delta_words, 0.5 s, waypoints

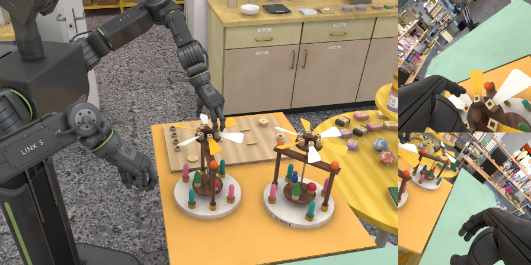R -140 575 649, 0 100 0, 100 0 -9, 30, tips 12 18 104, 20 61 105, 6 60 105, -8 34 55, -18 33 50. L 25 612 973, 0 100 4, -63 -3 77, 81, tips 12 11 103, 20 -85 105, 5 -90 105, -8 -34 55, -18 -33 48. Base. Camera 909, 0 56 83, 100 1 0

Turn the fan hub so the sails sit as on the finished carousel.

R right 0 open 1t500500500i500499500m500500500r500500499l501500499 L left 32 up 18 away 77 tipnear 1 ccw 3 close 1t500500500i500497499m500500500r500500500l501500501 B500500500
